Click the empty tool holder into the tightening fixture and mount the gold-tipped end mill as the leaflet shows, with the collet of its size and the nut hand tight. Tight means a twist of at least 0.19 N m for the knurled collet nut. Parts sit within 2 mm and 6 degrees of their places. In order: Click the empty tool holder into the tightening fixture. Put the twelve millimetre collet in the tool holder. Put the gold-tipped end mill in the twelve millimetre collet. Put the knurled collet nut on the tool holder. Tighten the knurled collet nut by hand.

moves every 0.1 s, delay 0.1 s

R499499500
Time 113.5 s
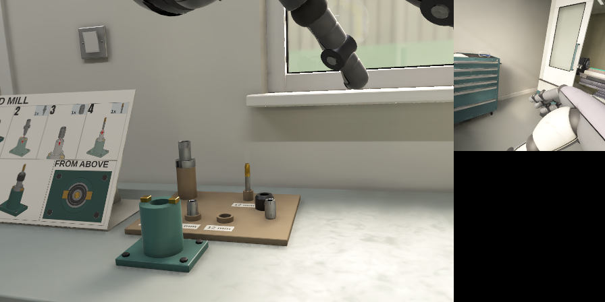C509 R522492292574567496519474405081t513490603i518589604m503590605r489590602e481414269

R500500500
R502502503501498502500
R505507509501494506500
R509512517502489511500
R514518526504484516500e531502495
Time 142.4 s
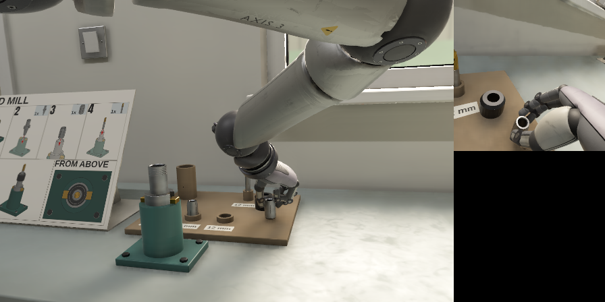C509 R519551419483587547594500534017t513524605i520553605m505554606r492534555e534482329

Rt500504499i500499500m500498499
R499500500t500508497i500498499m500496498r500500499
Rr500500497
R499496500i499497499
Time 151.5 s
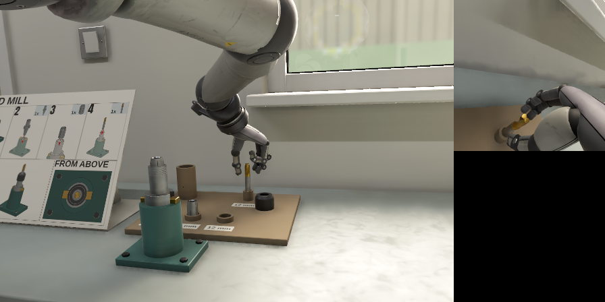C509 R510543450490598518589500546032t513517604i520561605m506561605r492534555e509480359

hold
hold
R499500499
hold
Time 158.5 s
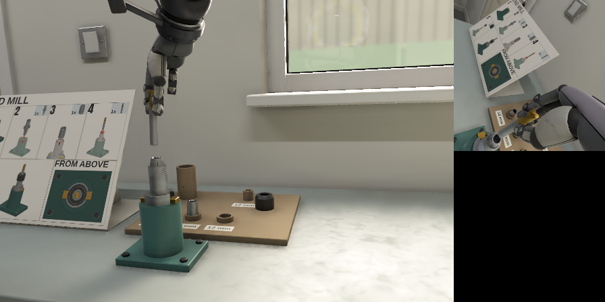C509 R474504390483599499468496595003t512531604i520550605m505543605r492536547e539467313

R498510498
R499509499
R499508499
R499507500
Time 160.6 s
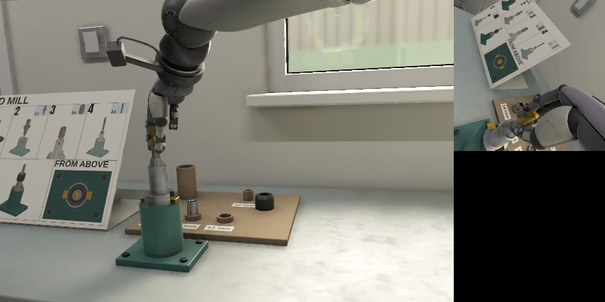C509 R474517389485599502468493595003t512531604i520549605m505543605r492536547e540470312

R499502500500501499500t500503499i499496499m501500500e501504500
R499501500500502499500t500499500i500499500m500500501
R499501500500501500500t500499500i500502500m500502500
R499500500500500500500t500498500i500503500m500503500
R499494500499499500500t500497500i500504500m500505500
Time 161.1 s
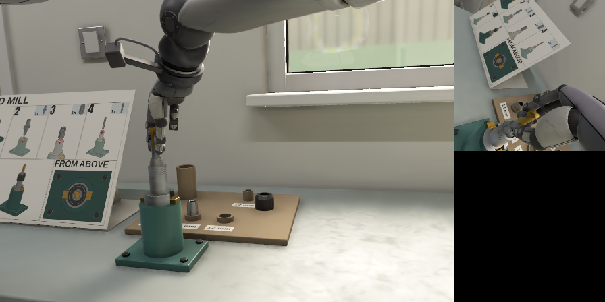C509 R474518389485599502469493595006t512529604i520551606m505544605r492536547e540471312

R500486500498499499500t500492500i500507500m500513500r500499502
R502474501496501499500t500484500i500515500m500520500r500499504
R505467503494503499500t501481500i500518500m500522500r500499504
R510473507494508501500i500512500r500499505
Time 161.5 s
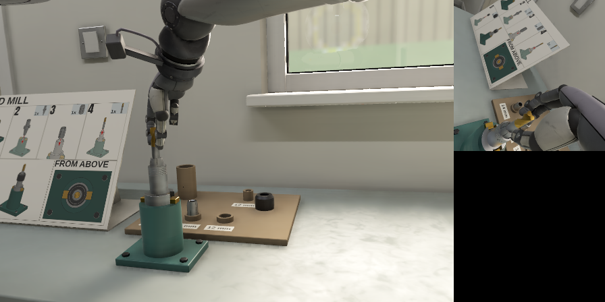C509 R474513389486599499469496595031t512518605i520562606m505560605r492535550e539469313

R515486511495513504500m500507500r500499504
R520500514497518506500r500499504
R524508516498521508500t500499500
R525513517499523508500
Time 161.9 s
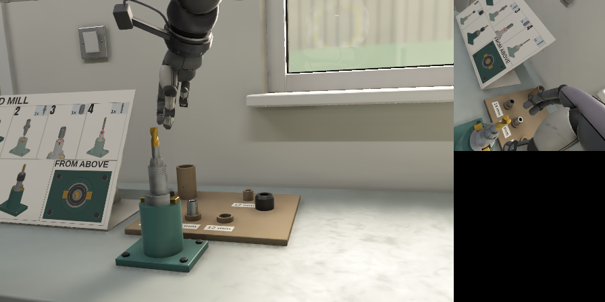C509 R479509393481598497483500599051t513507604i520571606m505571605r492534555e539468312

R526515518499523509500
R526516518500523509500
R526516518501524509500
R526516517501524508500
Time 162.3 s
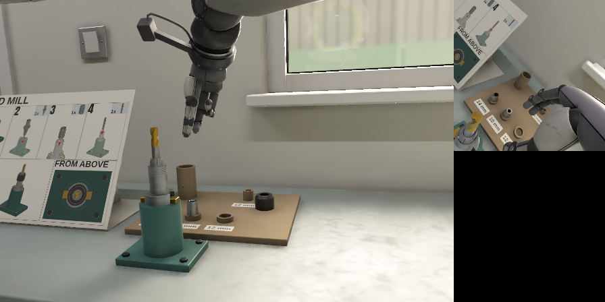C509 R488513398471596502508500600051t513507604i520571606m505571605r492534556e540470311

R526515517502524508500
R526516517502523508500
R525516517503523508500
R525516518504523508500
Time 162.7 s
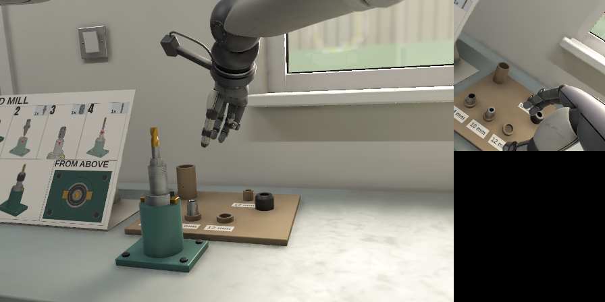C509 R496519404464593512534501594051t513507604i520571606m505571605r492534556e540471310

R524516517504524508500
R525516517505524507500
R525515517505524507500
R525515517506523507500
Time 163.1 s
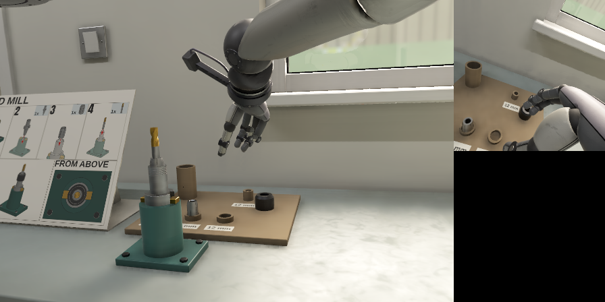C509 R503523409461589524554501584051t513507604i520571606m505571605r492534556e540472311

R524516517506523506500
R524516517507523506500e497510509
R524516517507524506500
R524517517507524505500
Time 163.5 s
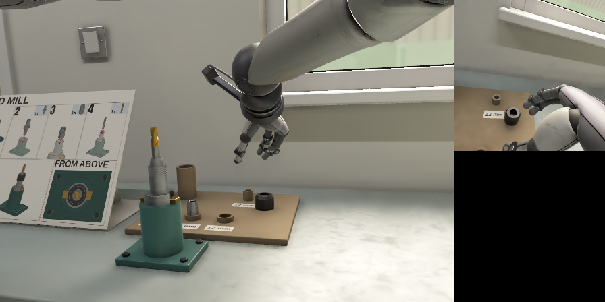C509 R513529416464584542576500565051t513507604i520571606m505571605r492534556e539475315

R521521518507523505500
R516529520506520504500
R510537522505516503500
R504535519504510501500
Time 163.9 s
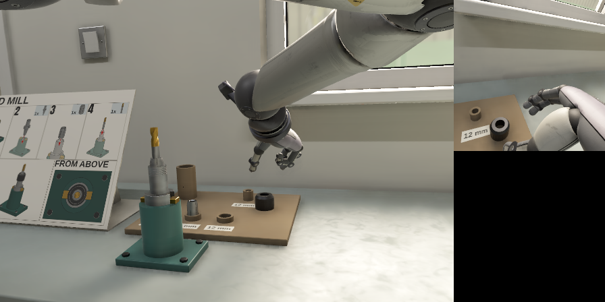C509 R519535421470579554588501547051t513507604i520571606m505571605r492534556e538478320

R500529514502506500500
R498517507
R498508503
hold
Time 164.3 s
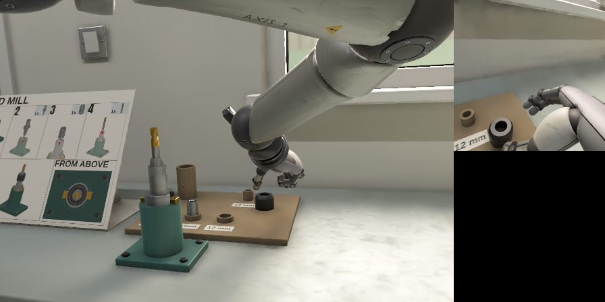C509 R520545427475577559592500539051t513507604i520571606m505571605r492534556e534482327

hold
hold
hold
R497504503
R495510508
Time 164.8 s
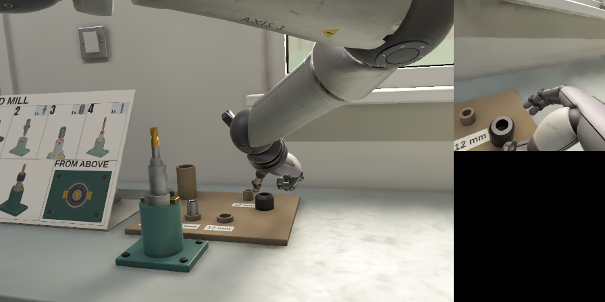C509 R520545427475577559592500539051t513507604i520571606m505571605r492534556e534483328

R493517513
R492522517
R491521517
R492518514
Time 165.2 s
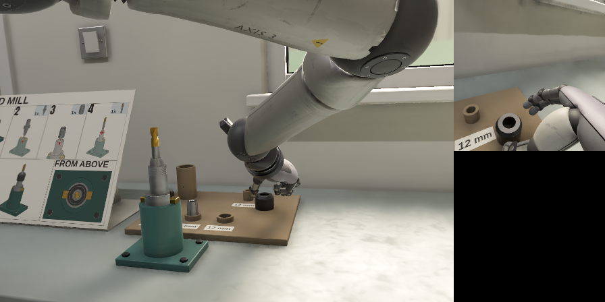C509 R519550431475577559592500539051t513507604i520571606m505571605r492534556e532485332

hold
R497505504
hold
hold
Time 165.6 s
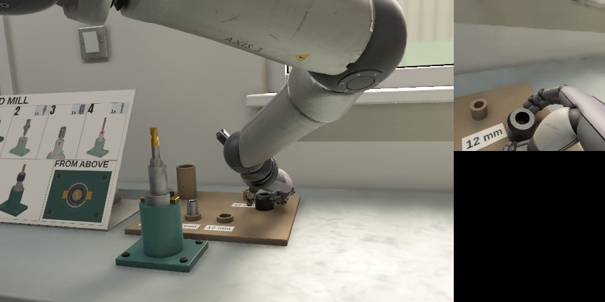C509 R517555434475577559592500539051t513507604i520571606m505571605r492534556e529488336

hold
Rt500505500i500497500m500496500
Ri500496500m500495500
Rt500505500i500496500m500495500
Rt500505500i500495500m500495500
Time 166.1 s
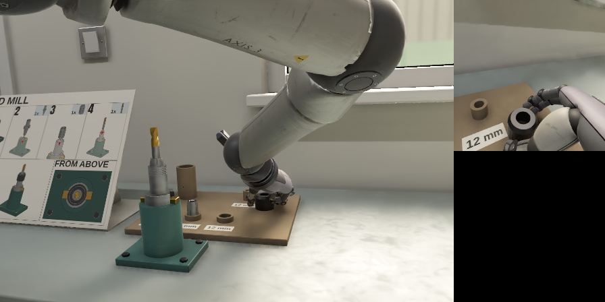C509 R517555434475577559592500539044t513511604i520568606m505567605r492534556e529488336

Ri500495500m500495500
Rt500504500i500494500m500495500
Rt500504500i500494500m500501500
Rt499500500i500498500m500499500
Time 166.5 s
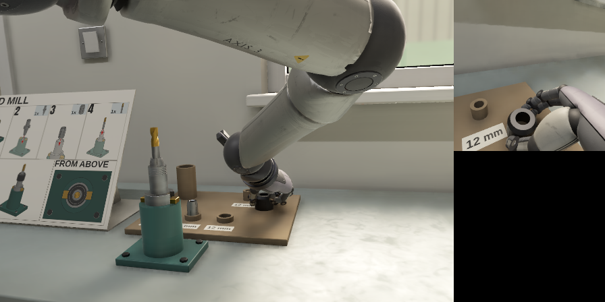C509 R517555434475577559592500539035t513515605i520562606m505563605r492534556e529488336

Rt500508499i499496499m500495499r500500499
Rt501516497i499492498m500491498r500500497
R499498499m500493498
R499492499t501516497i499491498m500492498
R499484499r500500498
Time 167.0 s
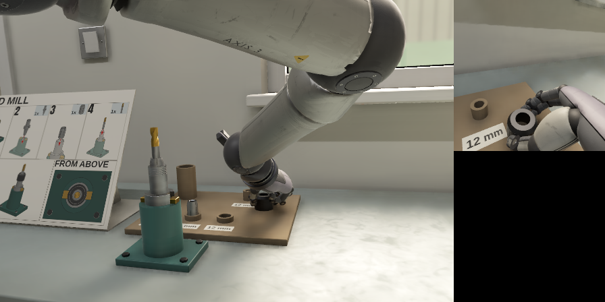C509 R517555434475577559592500539033t513516604i520561605m505562605r492534553e529488336

R499468498501498500500r500500498
R497454497500496500500r500500498
R493444492500491500500t502517496r500500498
R489442487500486500500t502520495i499491498m499491497r500500498
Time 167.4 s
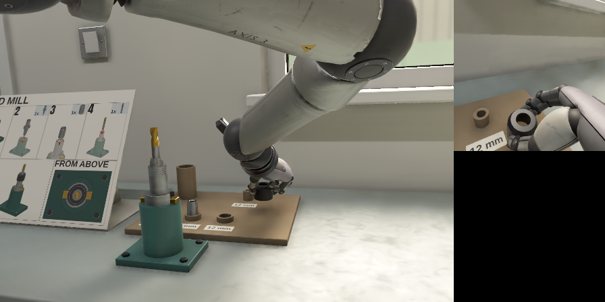C509 R517545434474577558591500541033t512516605i520560605m506561605r492534551e532482333

R485451483500481500500t502522495i499490498m499490497r500500498
R482463481501477500500t502522494i499489498r500501498
R481473480500475500500
R481477480500475500500
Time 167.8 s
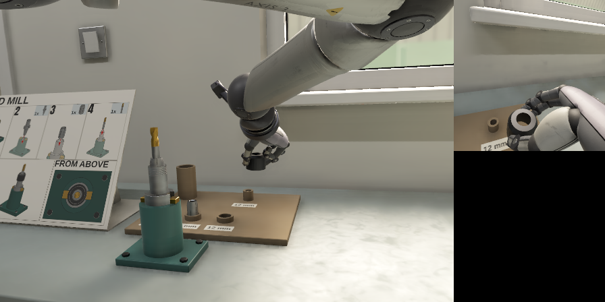C509 R513531430464577553583500556032t513516605i520560605m505561605r492534549e536477326

R481479480500475500500
R480480480500475500500m500489497r500501499
R480480480501475500500
R480480480501475500500
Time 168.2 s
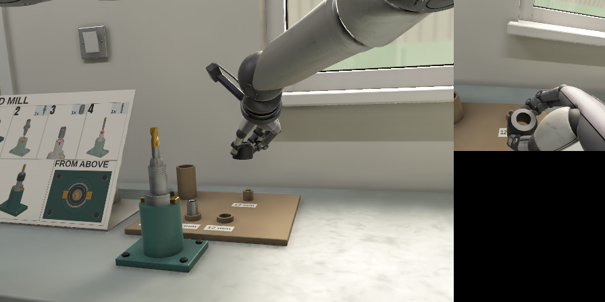C509 R506524422450577539562501578032t513517604i520561606m505562605r492535547e539472317

R480480480501475500500e503496484
R481480480500475500500
R480480480500475500500
R480480481500475500500
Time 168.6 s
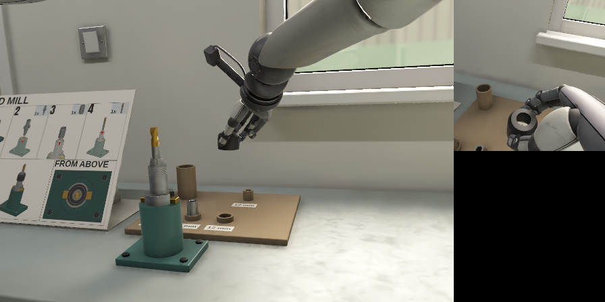C509 R499518416441577524539501592032t513517604i520561606m505562605r492536547e539471313

R479481481500475501500
R479480481501475501500
R479480480501475501500
R478480480501474500500
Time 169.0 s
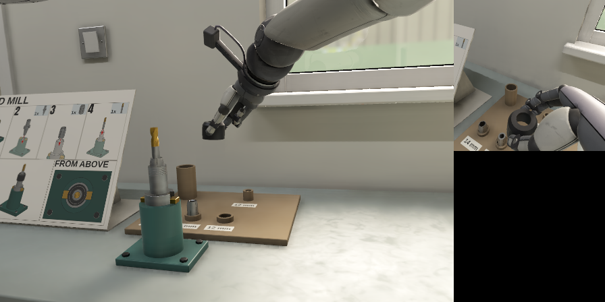C509 R493513409436577508513500599032t513517604i520561606m505562605r492536547e540470311

R478480480500474500500
R478480480500474500500
R478480480500475500500
R478480480500475500500
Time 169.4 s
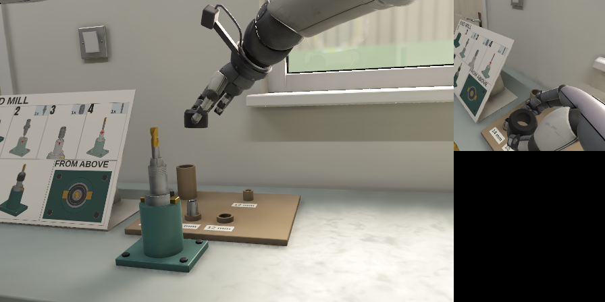C509 R486507403437577490485500599032t513517604i520561606m505562605r492536547e539469313

R478481480500475500500
R478482480500475500500
R477489479500477501500
R477497479500480500500
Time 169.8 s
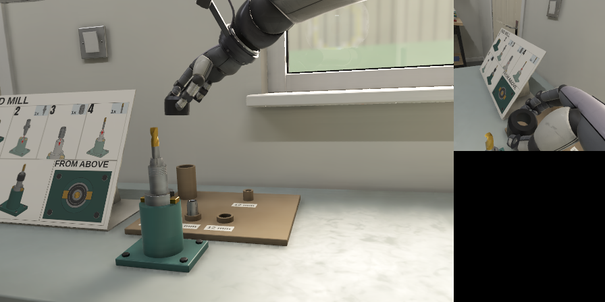C509 R480501396442577474459500591032t513517604i520561606m505562605r492536547e539468316

R481505482500486500500
R485510486500491500500
R491509491
hold
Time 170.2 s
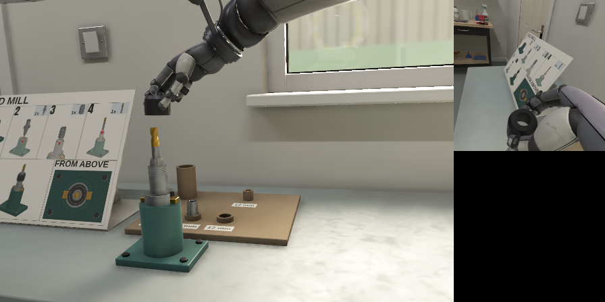C509 R475502391446577465446500584032t513517604i520561606m505562605r492536547e538468318

hold
hold
hold
R498505500
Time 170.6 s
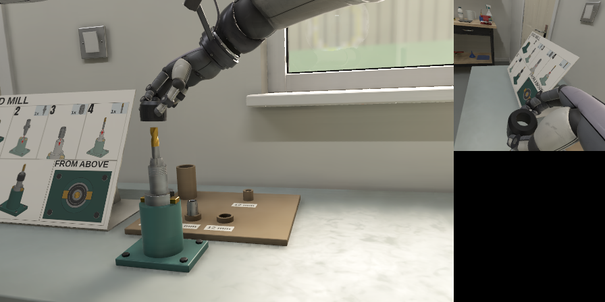C509 R474504390446577464445500583032t513517604i520561606m505562605r492536547e538469318

R498510500
R498516500
R499519500
R499522500
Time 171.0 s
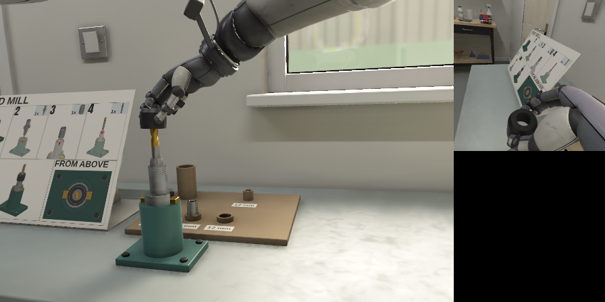C509 R473508390446576464445500583032t513517604i520561606m505562605r492536547e538470318

R499525500
R499527499
R499527500
R499524499
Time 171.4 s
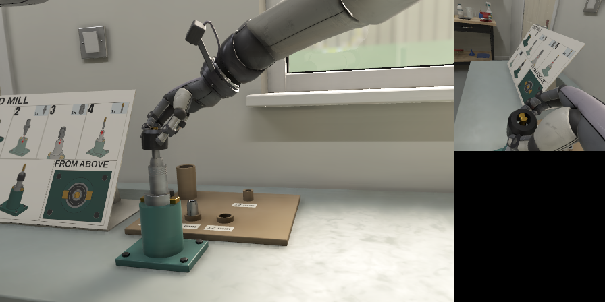C509 R473516390446576464445500583032t513517604i520561606m505562605r492536547e538472319

R499520500
R499516499
R499513500500501500500e499509500
R499509499500504500500
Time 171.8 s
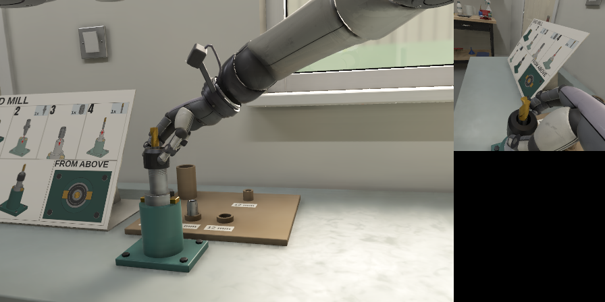C509 R473522390446576464445500583032t513517604i520561606m505562605r492536547e538473320

R499505499500509500500
R499502498500515500500
R499502498500520500500
R499502497500524500500
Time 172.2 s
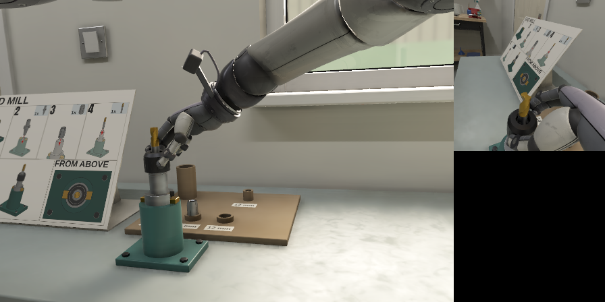C509 R473523390442576472456500590032t513516604i521560606m505561605r492536547e539474316

R500502497499525500500
R499502497499522500500
R499502498500517500500
R498502498500511500500
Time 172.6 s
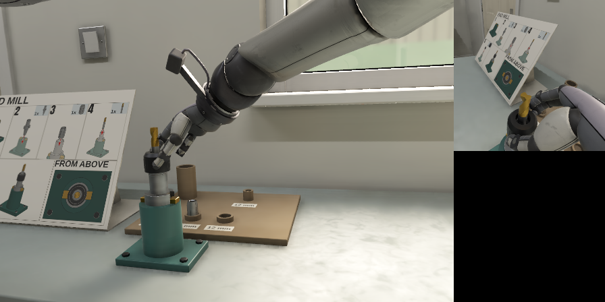C509 R474523390437577487479500598032t513516604i521560606m505561605r492536547e540473309

hold
R498502499
hold
hold
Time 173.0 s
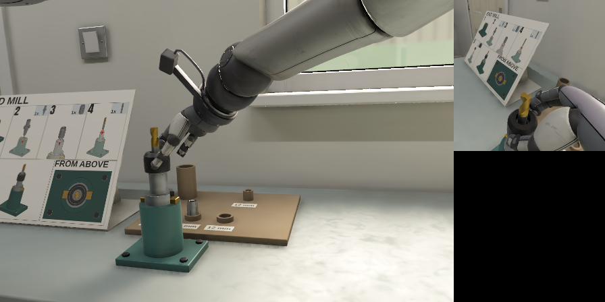C509 R474523390436577490484499599032t513516604i521560606m505561605r492536547e540473307

hold
R498502499499501500500t501516497i498491498m500492498
R498502499499502500500t500506499i499497499m500497499
R498502499499501500500t500499500i500501500m500501500
R498502499500499499500t500498500i500502500m500502500
R498501500501494496500t500497500i500503500m500503500
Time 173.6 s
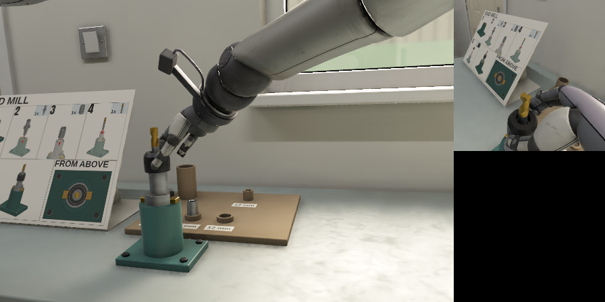C509 R473523389436576491486500599035t513515604i520562606m505563605r492536547e540473307

R497499500502488492500t500496500i500504500m500504500
R496496501505478485500t500494500i500508500m500507500r500499504
R495496501508468478500i500506500m500505500
R495496501512460475500t499498500r500499505
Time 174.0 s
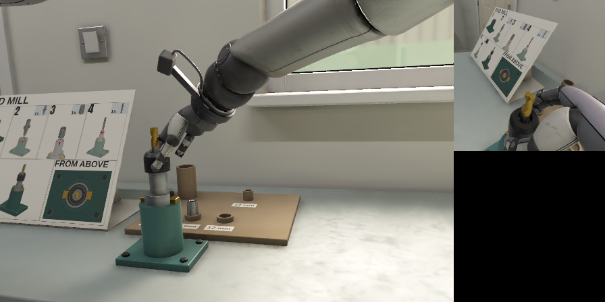C509 R473523389447583484471499596046t513510604i520568606m505569605r492535549e540472312

R495497500516455474500r500499505
R495497499520453476500e494497525
R495498498522453479500e494498520
R496499498522451484500i500499500r500500501e495500517
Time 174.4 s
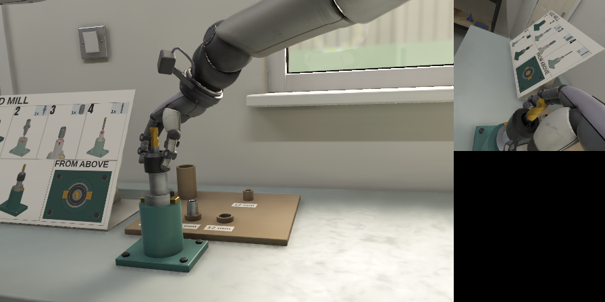C509 R473523389481596482429499571049t512509604i520570606m505570605r492534554e538470321

R497499498520449488500e495502518
R498499498515447494500
R498499499510445497500
R499499500505444500500
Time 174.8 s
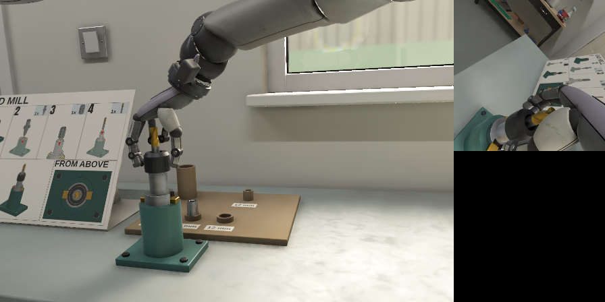C509 R473523389499600497402500522048t512509604i520569606m505570605r492534555e535471327

R498499500502443500500
R498499500501442501500
R498499500500442500500
R498499500500443500500
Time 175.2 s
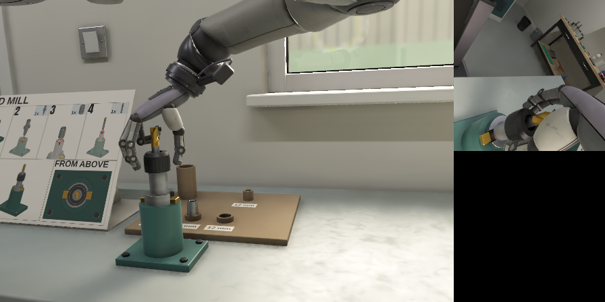C509 R473523389500600500408500460048t512509604i520569606m505570605r492534555e529471340

R499499500500443500500
R499499499500443500500e472503532
R499499499500443500500
R498499499500444500500
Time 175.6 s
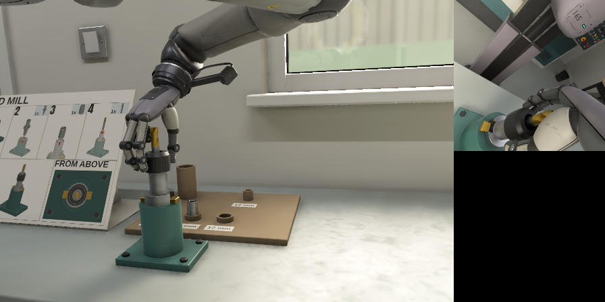C509 R473523389500600500443500418048t512509604i520569606m505570605r492534555e522470348

R498499500500447500500
R498499500500456499500e474462517
R499499499500467499500
R500498499500480499500
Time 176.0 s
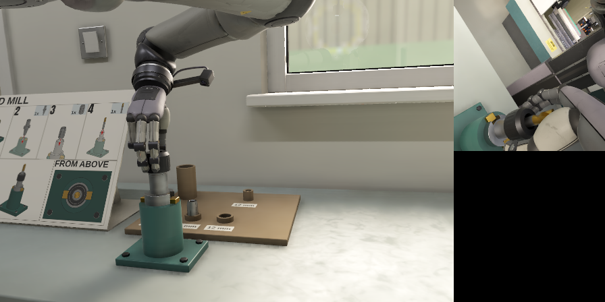C509 R472523389499600500502500400048t512509604i520569606m505570605r492534555e512464357

hold
hold
hold
R499500500
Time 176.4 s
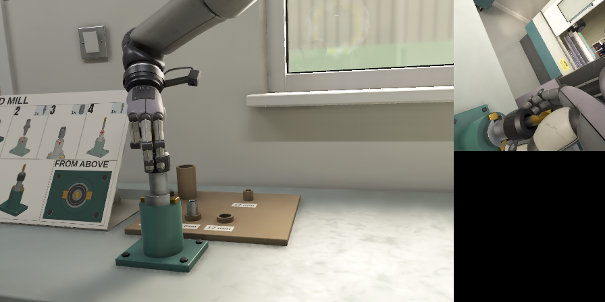C509 R473523389500600500515500401048t512509604i520569606m505570605r492534555e511461357

hold
Rt500504500i500496500m500496500
R499499499500499500500t500505500i500495500m500495500
R499499499t500505500i500495500m500495500
Rt500504500i500494500m500495500
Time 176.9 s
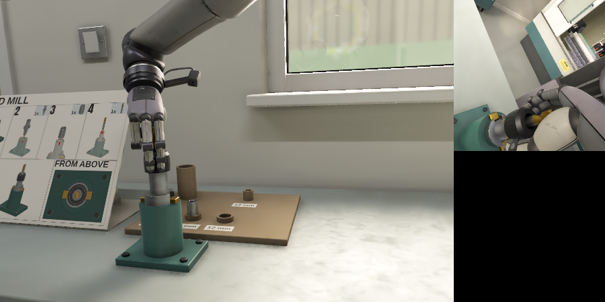C509 R473523389500600500515500401041t513512604i520565606m505566605r492534555e511461357

R499499499500501500500t500504500i500494500m500495500
R499499499500503500500t500504500i500496500m500495500
R499500500500506500500t500499500i499499500m500495500
R499500500500513500500t500504499i499496499m500498499
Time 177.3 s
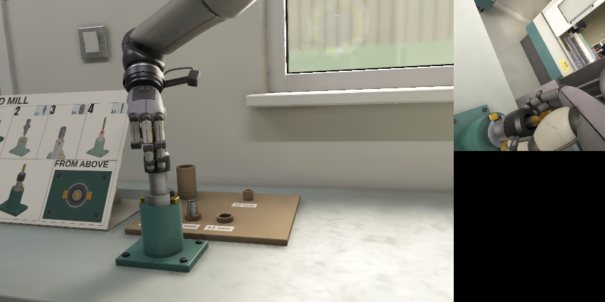C509 R473523389500600500515500401034t512515605i521562606m505562605r492534555e511461357

R499500500500522500500t501513498i499492498m500495498r500500499
R499500500500539500500t502521495i499488497m500492497r500500497
R499499500500555500500t502515497i499491498m500494498
R499499500500566500500t503514497
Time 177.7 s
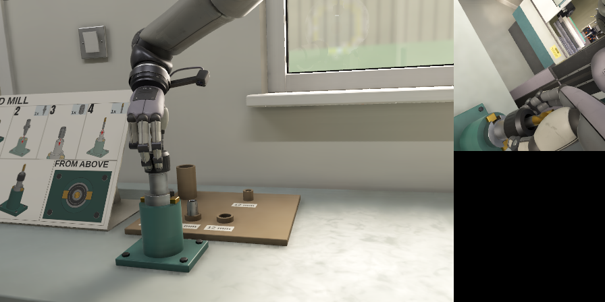C509 R473523389500600500486500401031t511517604i521561605m506560605r492534553e515461354

R499499500500571500500t504515497i498490498m499493498r500500498e537504465
R499499500500574500500t504517496i498489498r500500498
R499499499499575501500t504520495i498488497m500492497r500500498
R499498499499575501500t504521495m500491497r500500498
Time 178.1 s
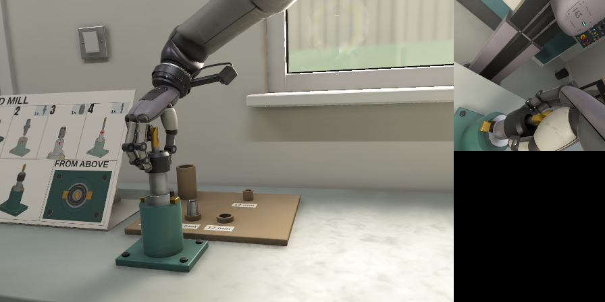C509 R473523389501600501421501439031t512517604i520561606m505560605r492534551e526462342

R499498499500574501500r500500498
R499498499500573501500r500501498e526498450
R499499499501572501500e519490455
R498498499501564502500e510479466
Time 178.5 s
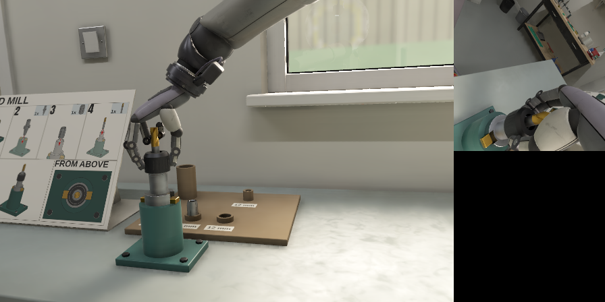C509 R473523390502600499401502516031t511517604i520561605m505560605r492534548e535460327

R498498498501555502500e500467479
R498498498501547502500t504520495i498487497r500501499
R498498498501544501500
R497499498500543501500
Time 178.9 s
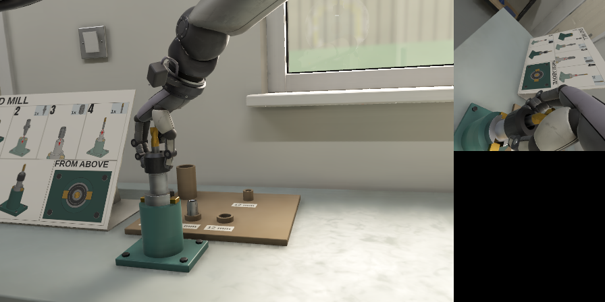C509 R473523390501600499425501566031t512517604i520561605m505560605r492535548e535453322

R497499498501543500500
R498499498501545500500
R498498498501553500500
R498498499501562500500
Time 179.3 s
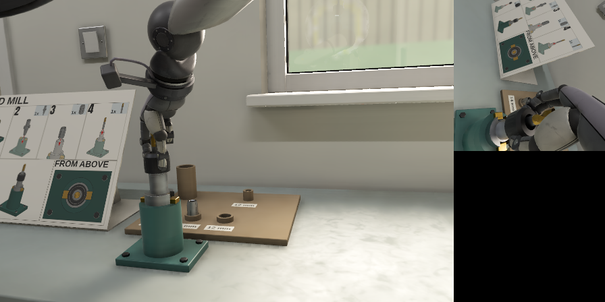C509 R473523389500600498470502595031t511517604i520561605m505561605r492536547e533448324

R497498499501570499500
R497498499502573499500
R497498499502574498500
R497498499501574498500e452496553
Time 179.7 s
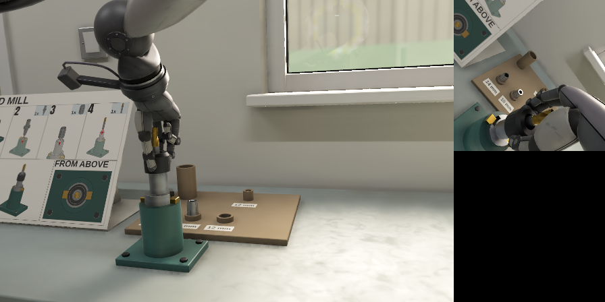C509 R473523389498600498543502590031t511517604i520561605m505561605r492536547e522444340

R497498499501574498500
R497498499500575498500e460507539
R497498499500575498500
R497498499499572498500t506520494e464499524
